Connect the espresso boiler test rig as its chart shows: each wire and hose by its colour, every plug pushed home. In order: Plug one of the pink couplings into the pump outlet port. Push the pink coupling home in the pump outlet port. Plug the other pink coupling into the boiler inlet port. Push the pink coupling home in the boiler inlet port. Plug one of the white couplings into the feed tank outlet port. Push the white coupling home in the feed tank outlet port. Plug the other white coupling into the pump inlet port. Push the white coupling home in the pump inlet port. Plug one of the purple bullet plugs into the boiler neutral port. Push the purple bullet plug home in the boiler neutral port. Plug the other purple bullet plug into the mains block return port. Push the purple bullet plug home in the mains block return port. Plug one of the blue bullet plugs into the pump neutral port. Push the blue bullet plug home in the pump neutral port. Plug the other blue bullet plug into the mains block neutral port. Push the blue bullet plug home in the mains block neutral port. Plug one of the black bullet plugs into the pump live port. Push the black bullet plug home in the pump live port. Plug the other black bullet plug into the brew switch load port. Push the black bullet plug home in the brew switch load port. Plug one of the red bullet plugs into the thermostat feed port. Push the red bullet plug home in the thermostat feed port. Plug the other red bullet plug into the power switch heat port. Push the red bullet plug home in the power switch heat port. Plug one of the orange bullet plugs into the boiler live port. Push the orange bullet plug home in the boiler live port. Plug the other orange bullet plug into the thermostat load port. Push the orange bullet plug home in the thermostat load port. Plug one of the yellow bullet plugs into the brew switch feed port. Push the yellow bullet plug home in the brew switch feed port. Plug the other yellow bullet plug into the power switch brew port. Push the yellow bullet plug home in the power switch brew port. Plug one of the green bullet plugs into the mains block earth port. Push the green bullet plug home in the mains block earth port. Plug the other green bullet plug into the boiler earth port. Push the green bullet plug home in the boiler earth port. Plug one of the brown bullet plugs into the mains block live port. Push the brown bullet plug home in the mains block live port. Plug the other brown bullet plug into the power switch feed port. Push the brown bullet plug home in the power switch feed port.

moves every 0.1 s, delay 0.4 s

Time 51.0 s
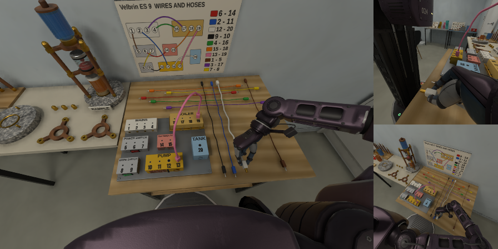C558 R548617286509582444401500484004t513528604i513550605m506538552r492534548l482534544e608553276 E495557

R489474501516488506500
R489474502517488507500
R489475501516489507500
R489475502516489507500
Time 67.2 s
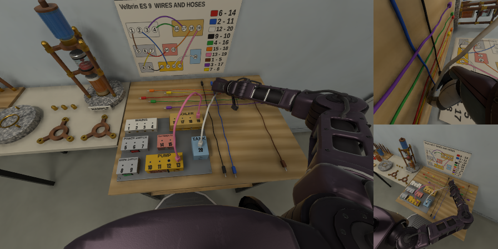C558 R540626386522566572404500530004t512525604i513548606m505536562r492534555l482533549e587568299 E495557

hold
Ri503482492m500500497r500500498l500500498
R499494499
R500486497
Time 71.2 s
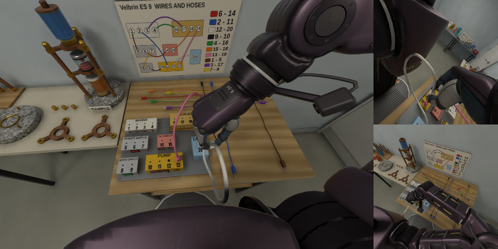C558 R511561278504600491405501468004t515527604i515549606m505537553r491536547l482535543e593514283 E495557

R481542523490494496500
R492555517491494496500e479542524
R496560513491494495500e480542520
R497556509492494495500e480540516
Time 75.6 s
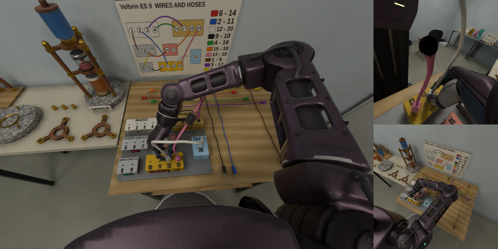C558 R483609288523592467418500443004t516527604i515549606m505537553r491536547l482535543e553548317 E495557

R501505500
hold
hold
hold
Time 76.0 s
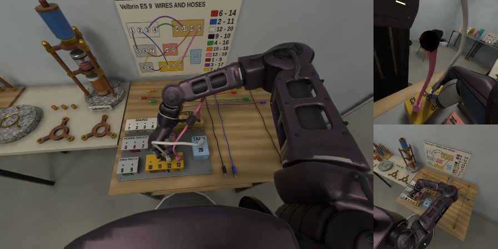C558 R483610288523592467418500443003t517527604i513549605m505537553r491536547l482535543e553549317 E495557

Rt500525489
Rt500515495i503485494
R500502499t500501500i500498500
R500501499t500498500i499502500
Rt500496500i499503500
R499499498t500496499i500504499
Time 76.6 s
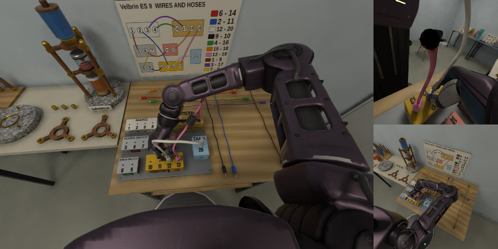C558 R483610288522592467418500443003t517528604i513549605m505537553r491536547l482535543e553550317 E495557

Rt500497500
R499496498t499499500i500503500m500500502r500500501l500500501
R501492499t497500500m500498503r500499504l501498502e502492499
R502489499t496505500i500496500m500499509r500498508l501498507
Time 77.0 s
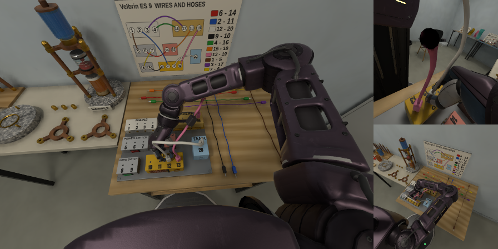C558 R483611288523592467418500443006t517526605i513551606m505537553r491536547l482535543e553549317 E495557

R501490499
R500492499i500495500
Rt499504500i500495500
Ri500495500
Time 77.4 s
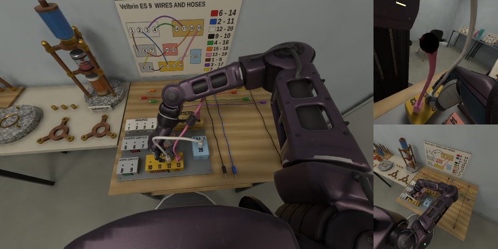C558 R483610288523592467418500443011t516522604i513555605m505537554r491536548l482535543e553548317 E495557

Rt500504500i501495500
Rt500504500i501495500
Rt500504500i501495499
Rt500505500i501494498
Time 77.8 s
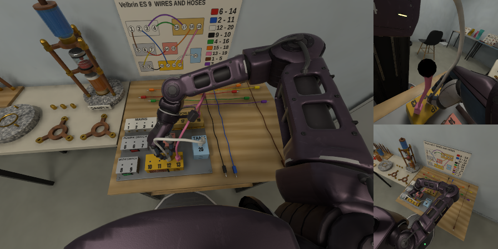C558 R484605288523592467418500443003t513527604i513550606m505536562r491534555l482533550e554545316 E495557

Rt500506500i501493498
Rt500504500i500494499
Rt501510496i502489496
Rt502522491i504478490m500500498r500500498l500500498
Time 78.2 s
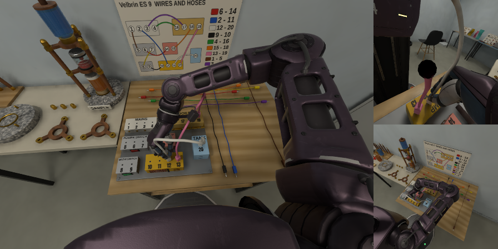C558 R484605288523592467418500443000t512530605i514546606m505536562r491534555l482533550e554545316 E495557

Rt504531485i506470484m500500497
R499503499r500500497
R499505500m500500497l501500498
R499506500r500500498
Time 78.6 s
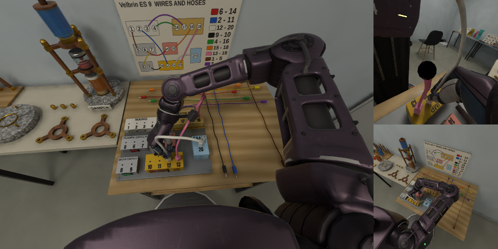C558 R484605288523592467418500443000t513531606i514545606m505536562r491534555l482533550e554545316 E495557

R499507500m500500497r500500498l501500498
R499508500r500500498l500500498
R499509500m500500497r500500498
R500510500r500500498l500500498
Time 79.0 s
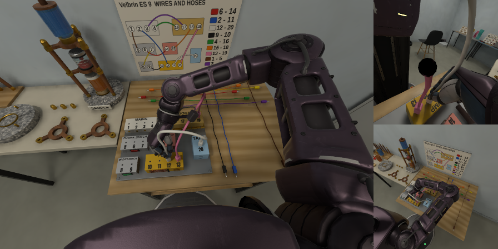C558 R484605288523592467418500443000t513532605i514542605m505536559r491534553l482533548e554545317 E495557

R500511500m500500498r500501498l500501498
R500512500m500501498r500501498
R500512500
R500510500r500501499l500501499
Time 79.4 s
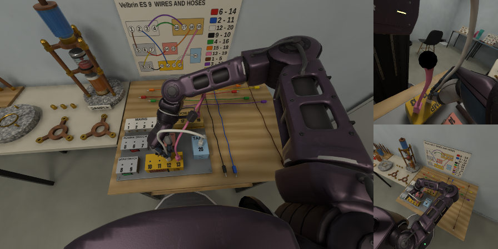C558 R483606288523592467418500443000t514532605i514542605m505537556r492534550l482533545e554546317 E495557

hold
hold
R500506499t502527487i505476487m500500501
R500504499t500513494i501490495m500499504r500500502l500500502
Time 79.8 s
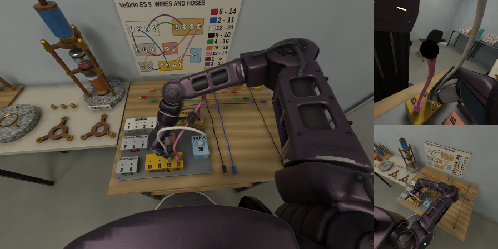C558 R484608289523592467418500443000t514532605i514542605m505537553r492534548l482534543e553547317 E495557

R499503499t499498498i499506499m500501506r500499507l501498506
R499503499t499491500i499513500m500499508l500499504
R500502500t498489500i498515500r500500504
R499500500t498490501i498514501r500500502l500500501
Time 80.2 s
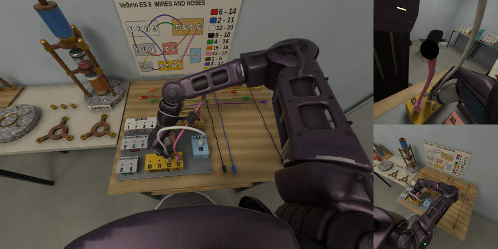C558 R484607288523592467418500443000t514532605i514542605m505537553r492535548l482535543e553547317 E495557

R499497500t499496500i499505500m500500501
R498496500t500501500i500499501
R496493503l500500501
R493490507t500497500i500502500l500500501
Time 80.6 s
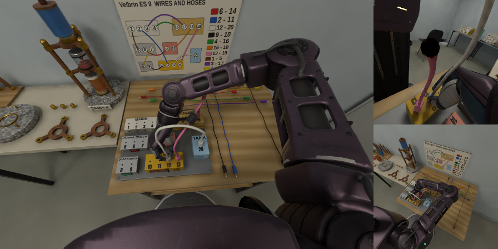C558 R484608288523592467418500443006t513526604i513552605m505537561r492534554l482533547e554547317 E495557

R490485512503500502500l500500501
R489483514507500504500t500497500i500503500l500500501e498484499
R491478512511500507500e503478497
R493475508513500509500e508476495
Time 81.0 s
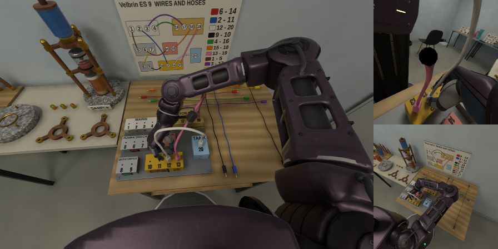C558 R483606289523592467418500443010t512523604i513556606m505536562r492534555l482533548e554547317 E495557

R495473506514500510500
R496472504514500510500
R496472503514500510500
R497472502513500509500
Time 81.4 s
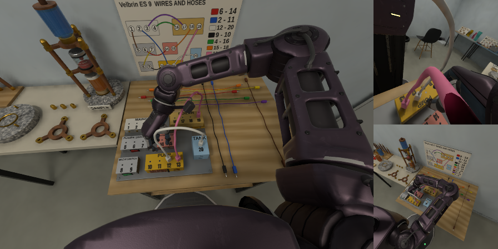C558 R480599294517596476418500443015t512520604i513559605m505536562r492534555l482533550e553541316 E495557

R501469502510504506500e515474488
R505464502507509504500e517471485
R507457503506513503500e520469481
R509451504506515503500e522468477
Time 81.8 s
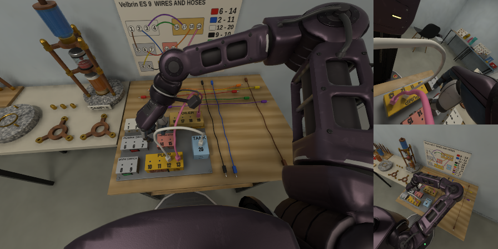C558 R478588297503600495418500443015t512520604i513559605m505536562r492534555l482533550e558533314 E495557

R512448505506516503500e525467472
R517449508506516503500e527471470
R524456513507516502500
R532463518507516502500
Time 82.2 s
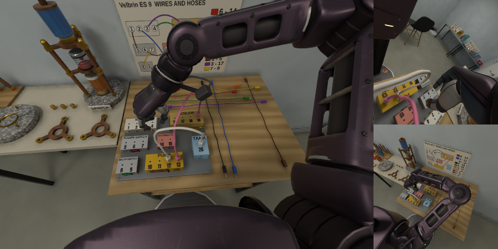C558 R480574298498600505412500453015t512520604i513559605m505536562r492534555l482533550e564522308 E495557

R539473522507516501500
R543480524508517501500
R545487526508517500500e535507471
R546493526508517500500e533510471
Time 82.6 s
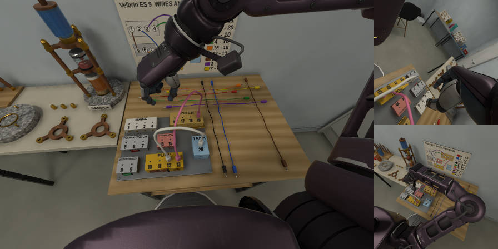C558 R487555303496599515404500473015t512520604i513559606m505536562r492534555l482533550e575512297 E495557

R547498527507516499500e530514474
R546501527508516499500e527517477
R547506527508517498500e525519479
R546510527508517498500e522520480
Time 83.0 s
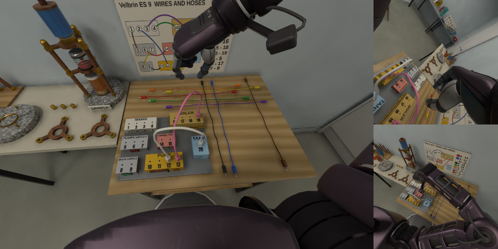C558 R504548313498597525400500495015t512520604i513559606m505536562r492534555l482533550e589513286 E495557

R545515526508517497500
R543518526508517497500
R541522525507517497500
R540527525507517496500
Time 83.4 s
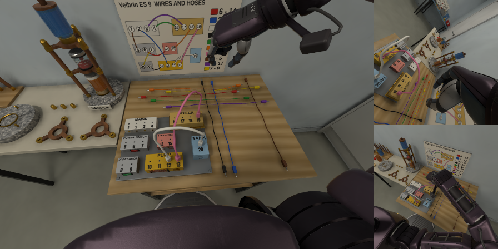C558 R523549323505594534401500517015t512520604i513559606m505536562r492534555l482533550e599519277 E495557

R539530524507516496500
R538533523507517495500
R536536522507517495500
R534537521507517495500
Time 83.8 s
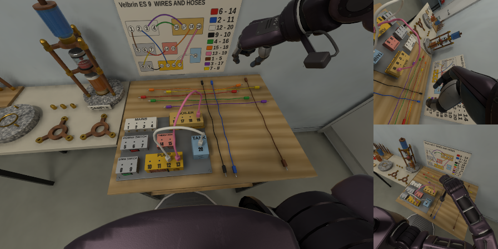C558 R540556334516590540408499538015t512520604i513559606m505536562r492534555l482533550e606527271 E495557

R533540521507516495500
R531541520506516494500
R530543519506517494500
R530543519505517493500
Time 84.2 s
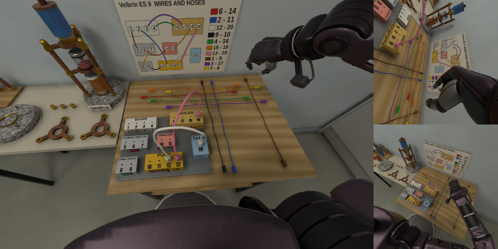C558 R555568343530585543418500558015t512520604i513559606m505536562r492534555l482533550e610536268 E495557

R529543519505516493500
R528543519505516493500
R528544519505516493500
R528543519504516493500
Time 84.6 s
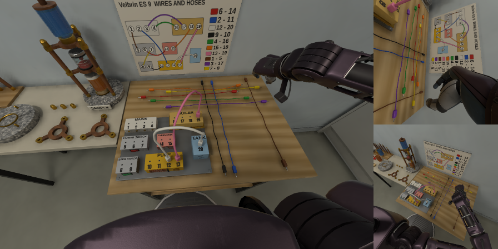C558 R568584350545580540433500575015t512520604i513559606m505536562r492534555l482533550e611542268 E495557

R525541518503515493500
R522537516503513494500
R518533513502511495500
R515528510502509496500
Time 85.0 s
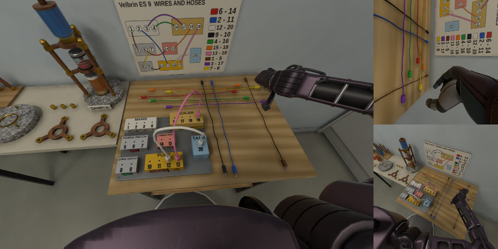C558 R579598356558574535449500586015t512520604i513559606m505536562r492534555l482533550e609545274 E495557

R510524507501506497500
R506519504501504498500
R502511502
R500504500
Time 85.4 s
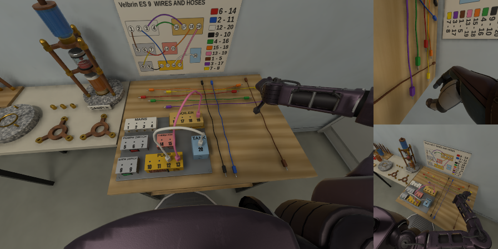C558 R589612362569568526465500594015t512520604i513559606m505536562r492534555l482533550e604550282 E495557

hold
hold
R497504500500505499500i500499500e492499510
R496509500500511499500
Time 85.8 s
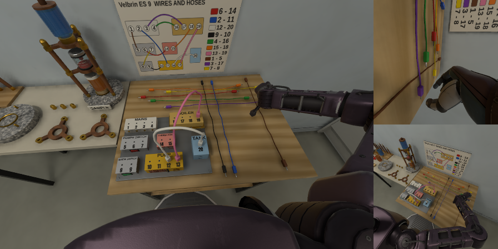C558 R592619364572566522472500596015t512520604i513559606m505536562r492534555l482533550e601553287 E495557

R496512501500515500500
R498513501500514500500
R499510500500510500500
R499508499
R499505499
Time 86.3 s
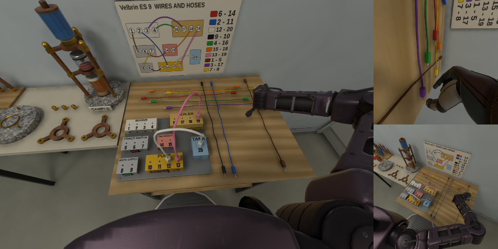C558 R592624365574565515480500598015t512520604i513558606m505536562r492534555l482533550e599555290 E495557

hold
hold
hold
Rt500505500i500494500
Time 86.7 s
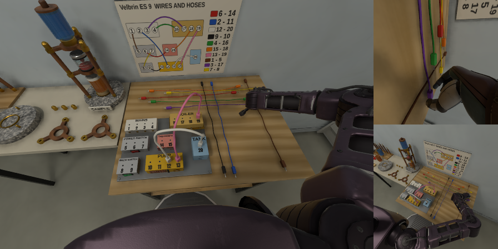C558 R592628364575566507491500600015t512520604i513558606m505536562r492534555l482533550e594558294 E495557

hold
Ri500494500
Rt500504500i500494500
Ri500494500
Rt500504500i501494500
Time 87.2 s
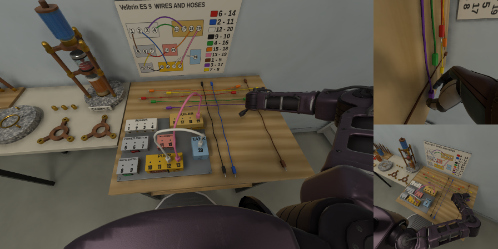C558 R592628364575566507491500600014t512521604i513557606m505536562r492534555l482533550e594559295 E495557

Rt500504500i501493499
Rt501504499i501494498
Rt501509497i502490496m500500498r500500498l501500499
Rt502515494i503485493m500500497l501500498
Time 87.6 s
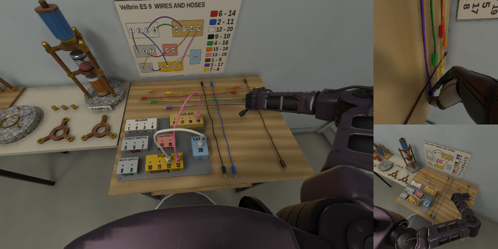C558 R592628364575566507491500600004t512526604i513549606m505536562r492534555l482533550e594559295 E495557

Rr500500498
Rt502516495i502485494m500500497r500500498l500500498
Rt502515495m500500497r500500498l500500498
Rr500500498
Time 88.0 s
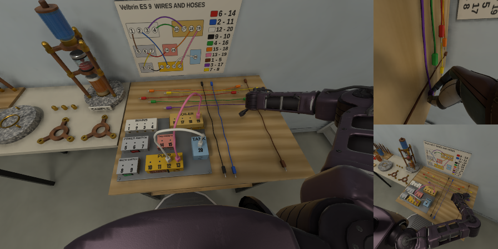C558 R592628365575566507491500600003t513526605i514547606m505537562r492534555l482533549e594559295 E495557

Rm500500497r500500498l500500498
hold
Rm500500498r500500498l500501498
Rm500500498r500500498
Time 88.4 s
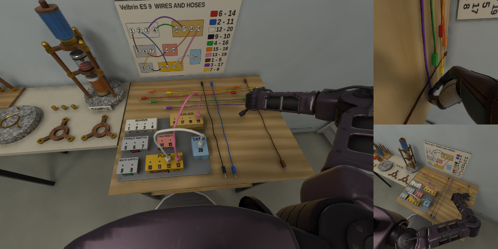C558 R592628364575566507491500600002t512528604i513547606m505537557r492534552l482533547e594559294 E495557

hold
R499498499
R498491499m500501499r500501499l500501499
R495482499500499501500
R487475498500496505500
R479472496499493509500
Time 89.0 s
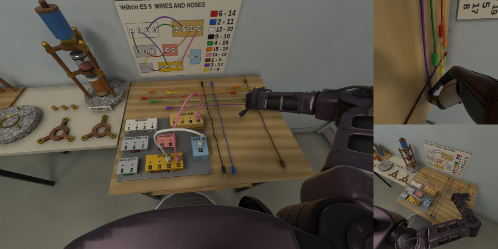C558 R592628364575566507491500600002t512528604i513547606m506537554r492534549l482534544e594559295 E495557

R473470494498490513500r499501499
R469469494497488515500
R467469495496488516500e510483486
R466470495496488516500e507484490
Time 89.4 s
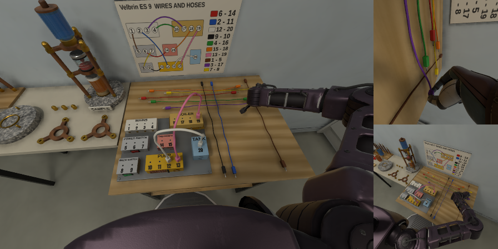C558 R588621364572568509488500599002t512528604i514547606m506538553r492535548l482535543e596556293 E495557

R466470495495488516500e505484492
R466471495494488516500
R465473495494488516500
R463476495493488515500
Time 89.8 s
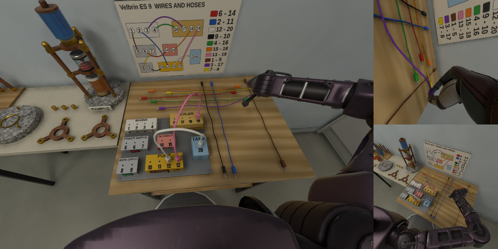C558 R576610363556582516473500596002t512528604i514547606m506538553r491536547l482535543e601550288 E495557

R462477495493488515500
R461479495492488514500
R460482495491488514500
R459485495491488514500e490492511
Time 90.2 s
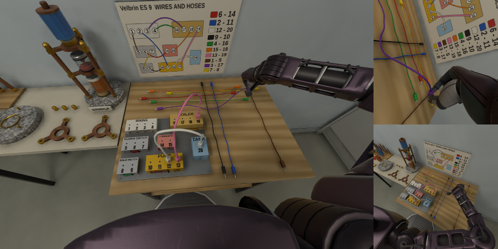C558 R563601361535592516458500591002t512528604i514547606m506538553r491536547l482535543e602545285 E495557

R458488495491488514500e488493513
R458491495490488513500
R457493495489488512500
R457496495489487512500
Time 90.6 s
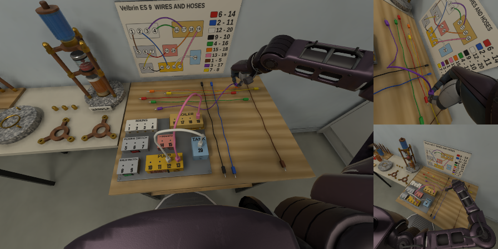C558 R547594359515598510444500583002t512528604i514547606m506538553r491536547l482535543e600542287 E495557

R456499495488487512500
R456500494488488512500
R456500493487488511500
R456500492487488510500e474510521
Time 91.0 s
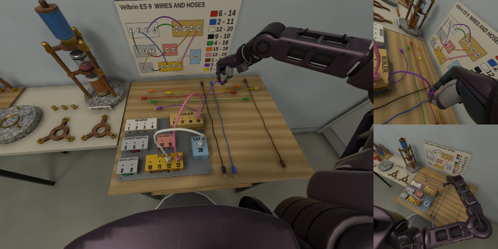C558 R531590357498600497432501573002t512528604i514547606m506538553r491536547l482535543e595540293 E495557

R457500489487488510500t504515495e473509520
R459501485487488509500e475512517
R467502477486488509500
R476504469486488508500
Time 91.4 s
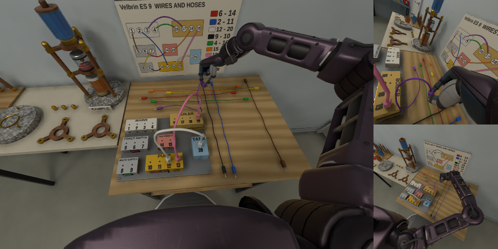C558 R516590354486597482422500562002t512528604i514547606m506538553r491536547l482535543e587543301 E495557

R484511466486489507500
R488518467487489506500
R490523474488490505500t501515495
R492524479489491504500
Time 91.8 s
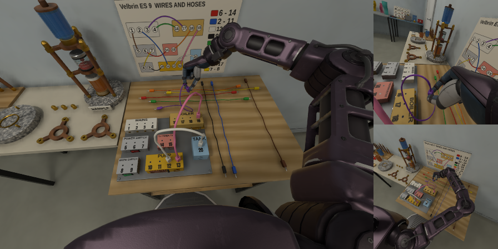C558 R500590347479589460412500547002t514528604i514547606m506538553r491536547l482535543e577547308 E495557

R495522487492495503500e493517502
R497519493496498501500e496509501
R499512497e499504500
hold
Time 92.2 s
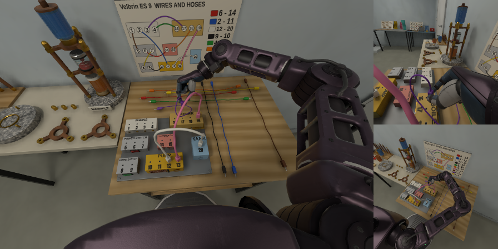C558 R496595336479580444406500535002t514528604i514547606m506538553r491536547l482535543e575555309 E495557

hold
hold
hold
R500504500
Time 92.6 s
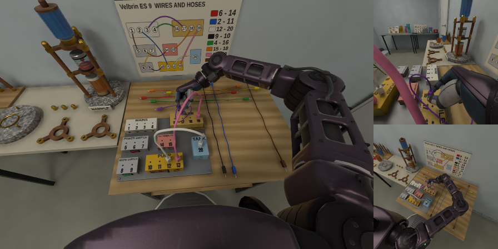C558 R494603332480575437405500531002t514528604i514547606m506538553r491536547l482535543e573560309 E495557

R500508501
R500510501
R499508500
R499505499
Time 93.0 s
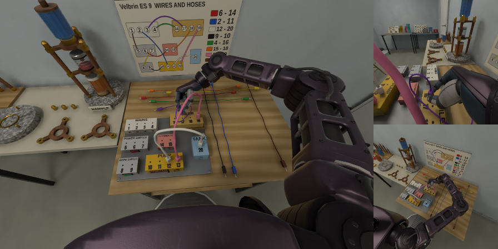C558 R494603332480576438405500531002t514528604i514547606m506538553r491536547l482535543e573560309 E495557

R499504499
R500503499
R499503499
R499503499
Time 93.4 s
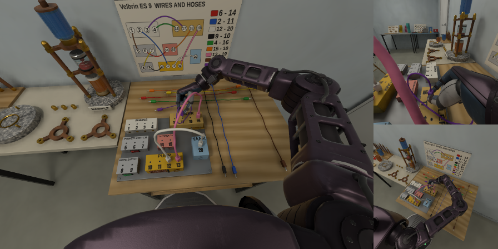C558 R495606333480576438405500531002t514528604i514547606m506538553r491536547l482535543e573562309 E495557

R499503499
hold
Rt500515495
hold
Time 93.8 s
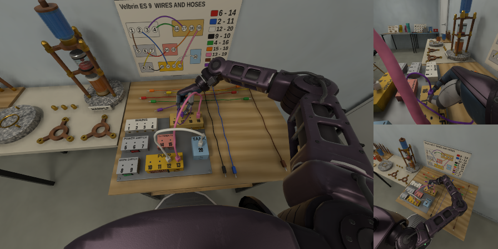C558 R495608333480576438405500531002t514528604i514547606m506538553r491536547l482535543e573563309 E495557

hold
R499501499t501517494i503482492
R500502499
R500504498
